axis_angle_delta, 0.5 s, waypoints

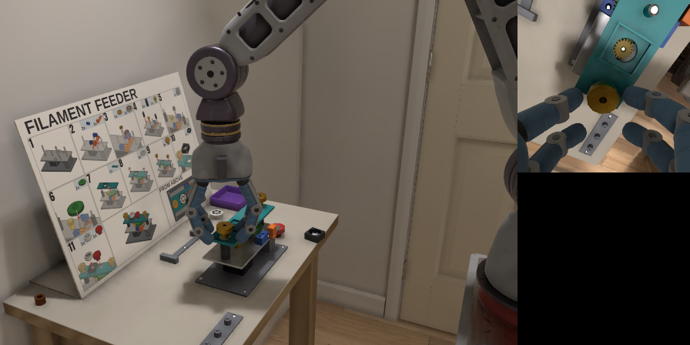R 752 155 114, -3 5 -100, -87 -50 0, 34, tips 18 -25 147, 18 25 147, -18 25 146, -18 -25 146. Base. Camera 396 762 495, 41 -83 -37, -90 -44 -1

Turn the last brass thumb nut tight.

position: -0.8 -1.5 0.0; rotation: 0.01 -0.01 1.00 57.2; gripper: 3.4; thumb: 0.0 -0.1 0.0; index: 0.0 0.0 0.0; middle: 0.0 -0.1 0.0; ring: 0.0 0.0 0.0
base: 0.0 0.0 0.0
